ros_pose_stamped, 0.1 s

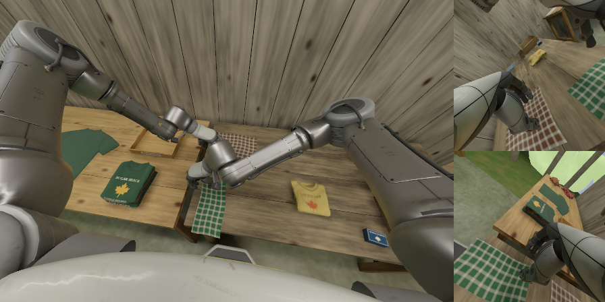R 387 152 153, 0 -12 -99, 3 99 -12, 43, tips 14 21 134, 25 80 136, 7 80 136, -11 81 131. L 582 153 153, 12 -13 -98, 4 99 -13, 43, tips 14 -21 134, 25 -81 135, 7 -81 135, -11 -81 132. Base. Head 9 52. Camera 131 14 733, 61 9 -79, 15 -99 0
right_pose: {position: {x: 0.3868, y: 0.1523, z: 0.1526}, orientation: {x: 0.017, y: 0.998, z: -0.062, w: 0.001}}
right_gripper: {position: 0.0432}
right_thumb: {thumb_x: 0.0137, thumb_y: 0.0210, thumb_z: 0.1341}
right_index: {index_x: 0.0249, index_y: 0.0803, index_z: 0.1355}
right_middle: {middle_x: 0.0066, middle_y: 0.0805, middle_z: 0.1355}
right_ring: {ring_x: -0.0115, ring_y: 0.0810, ring_z: 0.1314}
left_pose: {position: {x: 0.5820, y: 0.1525, z: 0.1529}, orientation: {x: 0.015, y: 0.996, z: -0.066, w: 0.060}}
left_gripper: {position: 0.0432}
left_thumb: {thumb_x: 0.0138, thumb_y: -0.0213, thumb_z: 0.1340}
left_index: {index_x: 0.0249, index_y: -0.0809, index_z: 0.1352}
left_middle: {middle_x: 0.0067, middle_y: -0.0805, middle_z: 0.1355}
left_ring: {ring_x: -0.0115, ring_y: -0.0810, ring_z: 0.1315}
base: {forward: 0.0000, left: 0.0000, turn_left: 0.000}
head: {pan: 0.150, tilt: 0.900}

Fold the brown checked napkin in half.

right_pose: {position: {x: 0.4307, y: 0.1342, z: 0.1651}, orientation: {x: 0.022, y: 0.999, z: -0.044, w: 0.001}}
right_gripper: {position: 0.0429}
right_thumb: {thumb_x: 0.0140, thumb_y: 0.0213, thumb_z: 0.1342}
right_index: {index_x: 0.0249, index_y: 0.0798, index_z: 0.1355}
right_ring: {ring_x: -0.0114, ring_y: 0.0811, ring_z: 0.1314}
left_pose: {position: {x: 0.6235, y: 0.1325, z: 0.1652}, orientation: {x: 0.017, y: 0.996, z: -0.051, w: 0.074}}
left_gripper: {position: 0.0433}
left_thumb: {thumb_x: 0.0141, thumb_y: -0.0216, thumb_z: 0.1341}
left_index: {index_x: 0.0249, index_y: -0.0810, index_z: 0.1352}
left_middle: {middle_x: 0.0067, middle_y: -0.0804, middle_z: 0.1354}
left_ring: {ring_x: -0.0114, ring_y: -0.0803, ring_z: 0.1315}
